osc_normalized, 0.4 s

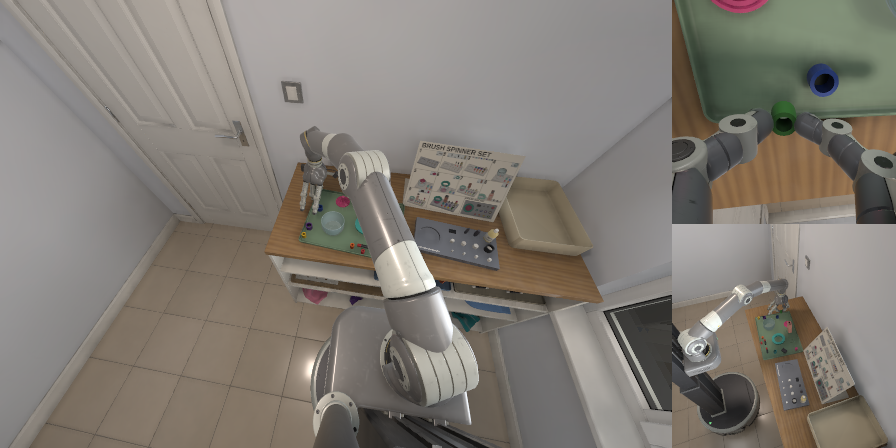R 706 344 931, -4 1 -100, -98 20 4, 16, tips 0 -21 176, 30 109 169, 0 18 178, -30 106 171. Base. Camera 11 167 1724, 56 7 -83, 13 -99 0

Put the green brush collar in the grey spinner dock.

[-0.121, -0.385, 0.347, 0.001, 0.008, -0.223, 0.99, 0.000, 0.000, 0.000, 0.000, -0.017, 0.011, 0.000, 0.000, 0.000, 0.000, -0.045, 0.026, 0.000, 0.000, 0.000]
